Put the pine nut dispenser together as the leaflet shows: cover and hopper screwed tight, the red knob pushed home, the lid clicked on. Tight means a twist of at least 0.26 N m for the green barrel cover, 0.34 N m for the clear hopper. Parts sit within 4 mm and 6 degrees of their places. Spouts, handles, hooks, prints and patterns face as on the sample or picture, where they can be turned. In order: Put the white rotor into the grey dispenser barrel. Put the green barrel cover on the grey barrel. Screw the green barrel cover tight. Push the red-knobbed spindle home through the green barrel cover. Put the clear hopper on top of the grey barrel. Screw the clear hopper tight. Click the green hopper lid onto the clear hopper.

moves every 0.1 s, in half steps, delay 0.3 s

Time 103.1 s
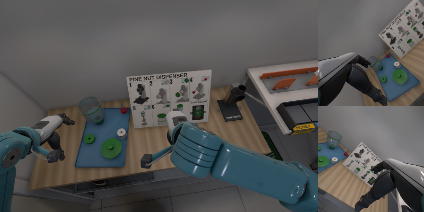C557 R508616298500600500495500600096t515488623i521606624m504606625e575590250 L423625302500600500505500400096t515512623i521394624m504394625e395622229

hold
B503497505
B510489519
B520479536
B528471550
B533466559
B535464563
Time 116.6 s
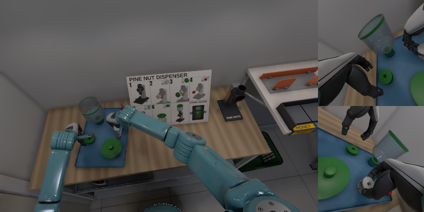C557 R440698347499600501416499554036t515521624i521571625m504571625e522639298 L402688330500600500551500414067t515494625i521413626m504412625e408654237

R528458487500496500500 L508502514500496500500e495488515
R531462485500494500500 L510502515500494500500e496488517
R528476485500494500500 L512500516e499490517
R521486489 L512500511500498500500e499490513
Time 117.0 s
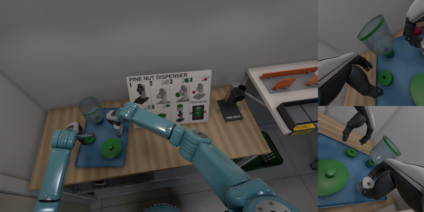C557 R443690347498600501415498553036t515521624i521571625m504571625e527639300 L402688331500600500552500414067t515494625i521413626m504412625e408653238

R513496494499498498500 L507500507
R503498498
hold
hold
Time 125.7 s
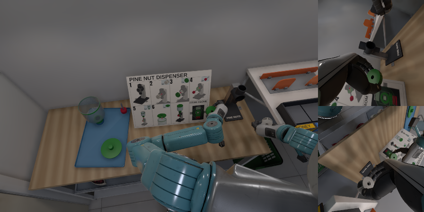C557 R616671333552557563415545529036t515521624i521571625m504571625e670632260 L561679357486582556429531437044t515484624i521425625m504425625e479655300

R493492519507474474500
R493492519507474474500
R494492520509474473500
R492494521509474473500
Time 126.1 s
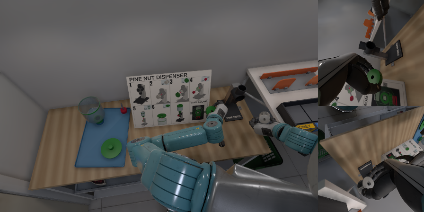C557 R614669338549543576421559517036t515521624i521571625m504571625e669629264 L561679357486582556429531437044t515484624i521425625m504425625e479655300

R488498522507474474500
R485502526507474474500
R478508528507474474500
R471516530507474474500
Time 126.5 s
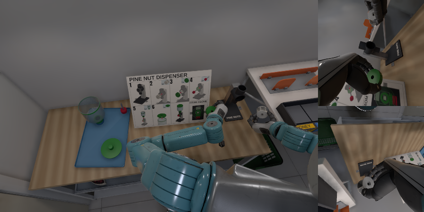C557 R612667343540529587432573507036t515521624i521571625m504571625e669625267 L561679357486582556429531437044t515484624i521425625m504425625e479655300

R464522532507474474500
R462524533507476474500
R465522531507478477500i499488497m501494499
R472518527506480480500
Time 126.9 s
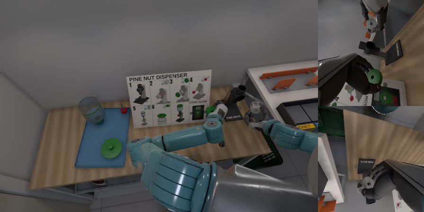C557 R608667349527518595447585499036t515521624i521571625m504571625e665623272 L561679357486582556429531437044t515484624i521425625m504425625e479655300

R481512519505486485500
R487508510504490491500
R493504504
R498502501
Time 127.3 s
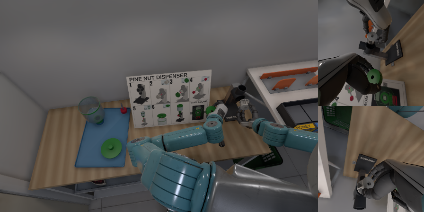C557 R599672357511508599465594496036t515521624i521571625m504572626e658623277 L561679357486582556429531437044t515484624i521425625m504425625e479655300

hold
hold
hold
hold
hold
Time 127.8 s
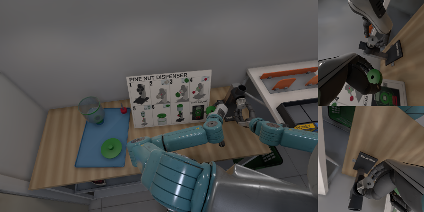C557 R597673358507507600469595496036t515521624i521571625m504572626e656623278 L561679357486582556429531437044t515484624i521425625m504425625e479655300

R501500502
R503500505499498498500
R504500510497496499500
R505502511498496501500
R504502510498496501500
R501500506
hold
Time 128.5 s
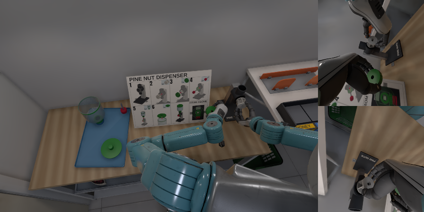C557 R597673359506507600470595495036t515521624i521571625m504572626e656623279 L561679357486582556429531437044t515484624i521425625m504425625e479655300

R501500502
hold
hold
hold
hold
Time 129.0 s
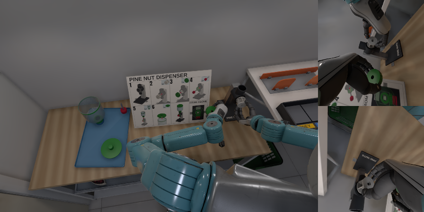C557 R598674361504508600469595493036t515521624i521571625m504572626e657622279 L561679357486582556429531437044t515484624i521425625m504425625e479655300

R498500501
R497500502
R497500502502498499500
R497498502
R498498504500496500500 Lt501470493i499521495m502511497
R500500504503494501500
R502502503503492501500
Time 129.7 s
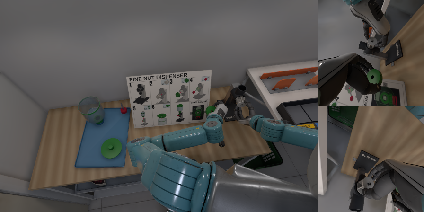C557 R597674361503508600470595494036t515521624i521571625m504572626e656622279 L561679357486582556429531437044t515484624i521425625m504425625e479655300

R504502502503490501500
R506500506503488501500
R506502510504486500500
R506504510506484501500
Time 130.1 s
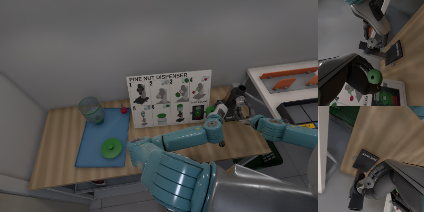C557 R597674362499506600470595494036t515521624i521571625m504572626e657622279 L561679357486582556429531437044t514484625i521425625m505425625e479655300

R506504513506486501500
R505502516503488501500
R502500518503492501500 Lt503469492i498520495
R500500519502494499500
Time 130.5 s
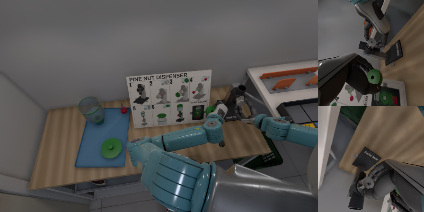C557 R598674364488503599470595494036t515521624i521571625m504572626e659621277 L561679357486582556429531437044t514484625i521426625m505425625e479655300

R500500514
R499500510500500500500
hold
hold
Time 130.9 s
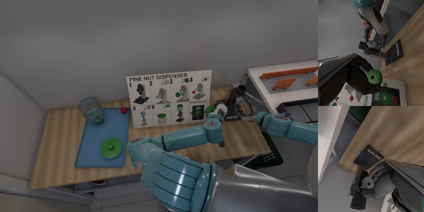C557 R598674368483501598471595494036t515521624i521571625m504572626e659620278 L561679357486582556429531437044t514484625i520425625m505425625e479655300

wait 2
Lt504470492
hold
R497500499
hold
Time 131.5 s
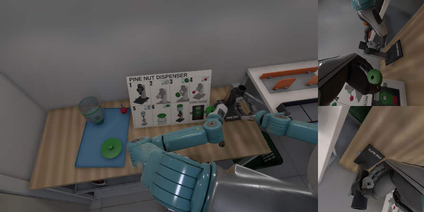C557 R598674368483501599470595494036t515521624i521571625m504572626e658619279 L561679357486582556429531437044t515484625i520425625m505425625e479655300

hold
R500500500
hold
Rt501510498i500494499m500496499
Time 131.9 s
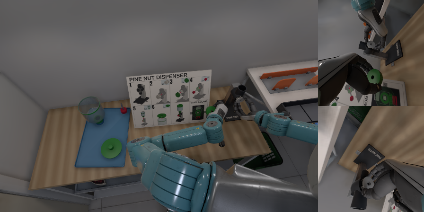C557 R598674368483501599470595494036t515521624i521571625m504572626e658619279 L561679357486582556429531437044t516484624i520425625m505425625e479655300

Rt500501500i500499500m500499500
Rt500499500i500501500m500501500
Rt500499500i500502500m500502500 Lt501470493i500520495m500510497
Rt500499500i500502500m500503500
Rt500498500i500502500m500503500
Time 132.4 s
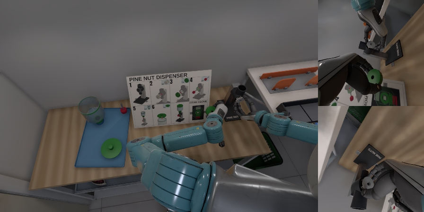C557 R598674368483501599470595494038t515519624i521572625m504572626e658619279 L561679357486582556429531437044t516484624i520425625m505425625e479655300

Rt500493500i500507500m500508500
Rt500495500m500506499
hold
hold
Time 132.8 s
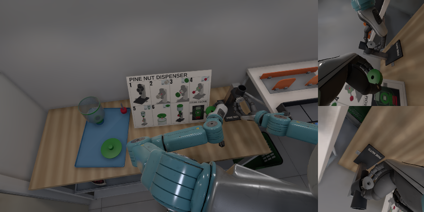C557 R598674368483501599470595494043t515517624i521575625m504576626e658619279 L561679357486582556429531437044t516484624i521425625m505425625e479655300

R501500497
R501500494
R502500492500502500500
R501500487503504501500
R503502486503506501500
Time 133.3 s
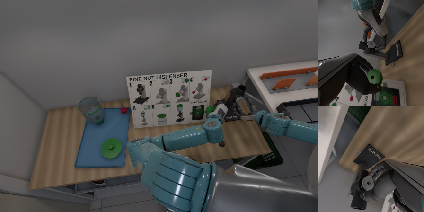C557 R598674368483501599470595494053t515513624i521581625m504581625e658619279 L561679357486582556429531437044t516484624i521425625m505425625e479655300

R503500489
R501500494
hold
R499500498
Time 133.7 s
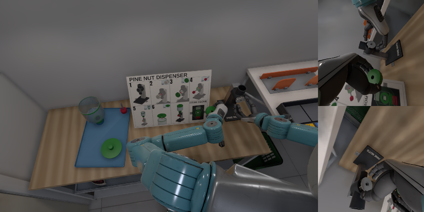C557 R599674366485500599470595495053t515513624i521581625m504581625e660621277 L561679357486582556429531437044t516484624i521425625m505425625e479655300

Rt500505500i500497500m500497500
Rt500510500i500492500m500492500
Rt500513500i500488500m500488500
Rt500511500i500488500m500488500
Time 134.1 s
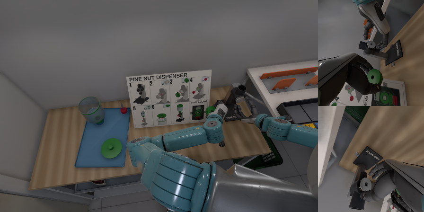C557 R599674365486500599470595496052t515513624i521581625m504581625e660622276 L561679357486582556429531437044t516484624i521425625m505425625e479655300

Rt500510500i500488500m500488500
Rt500510500i500489500m500489500
Rt500504499i499497499m500499499
Rt500499500i500498500m500498500
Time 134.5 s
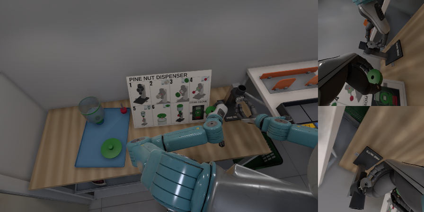C557 R599674365486500599470595496029t515525624i521569625m504569625e660622276 L561679357486582556429531437044t516484624i521425625m505425625e479655300

Rt500503500i500498500m500497500
Rt501506499i500495499m500497500
Rt500501500i500498500
Rt500502500i500498500m500499500
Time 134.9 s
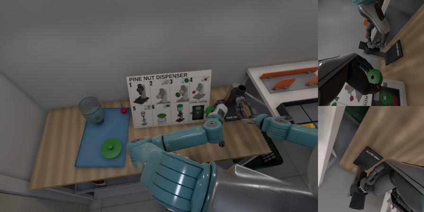C557 R599674365486500599470595496014t515532624i521561625m504561625e660622276 L561679357486582556429531437044t516484624i521425625m505425625e479655300

Rt500508497i500495498m500497499
R499500503501500494500t500502500i500499500m500499500
R500500504501500490500t500498501i500502501
R500500507503500482500
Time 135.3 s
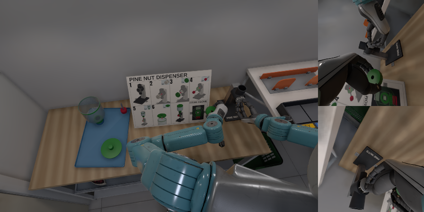C557 R599674365486500599470595496007t516536624i521557625m504558625e660622276 L561679357486582556429531437044t516484624i521425625m505425625e479655300

R498500508503500475500
R500500507504502469500
R500498507507502465500
R499500506506500464500
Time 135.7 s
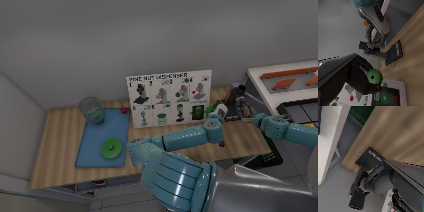C557 R599674366486500599479598497006t515536624i521557625m504557625e658621278 L561679357486582556429531437044t516484624i521425625m505425625e479655300

R499498506506500464500
R500498507504500465500
R499498510505500466500i500501500
R498498515506500468500e462488522
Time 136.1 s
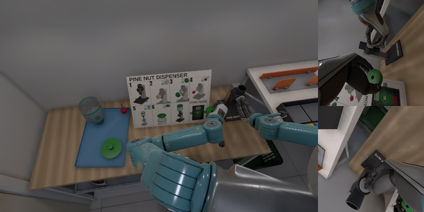C557 R598674367486500599505600501006t515536624i521557625m504558625e653618282 L561678357486582556429531437044t516484624i521425625m505425625e479655300

R497500514505500471500e462492519
R498500508502502477500e473500510
R499500506502502485500 Lt501470492
hold
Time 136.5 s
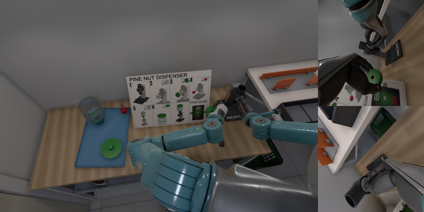C557 R598674369486500599529596504007t515536624i521558625m504558625e646616287 L561679357486582556429531437044t516484624i521425625m505425625e479655300

hold
Rm500502501
R501500497
R503500489m500503502
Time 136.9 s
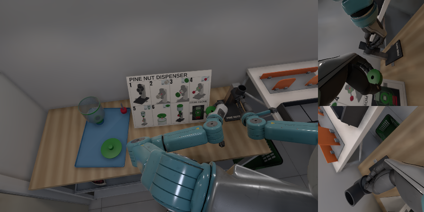C557 R598674370487500599538592505006t515536624i521558625m504556624e642616288 L561678357486582556429531437044t515484624i521425625m505425625e479655300

R505502478 L504500500503500501500
R512504462m501500500e528512485 L512502497508502505500
R520508452m500499499e541524475 L520504494513504509500
R524512447e545526470 L530504491519506512500
R529516449 L539506490526508515500
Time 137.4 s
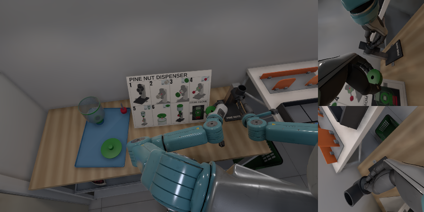C557 R598674368487500599538592505007t515536624i521558625m504559626e644616288 L562678357486581557429532437044t515484624i521425625m505425625e480655300

R530516450 L545504493531510516500
R531518452 L547500496532510518500
R532518454 L549496500532510518500
R533518455 L552496503532510518500
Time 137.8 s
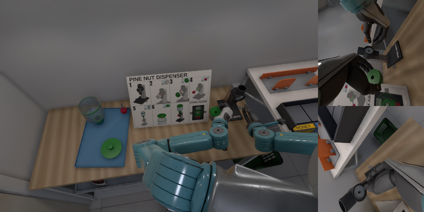C557 R603676357487500599538592505007t515536624i521558625m504558625e652620282 L567679355482571568424534444044t515484624i521425625m505425625e485658299

R532518454 L553496505532510518500
R532518454 L551494506532510518500
R532516454 L548494505531510519500
R532516454 L549496507532510520500e541496517
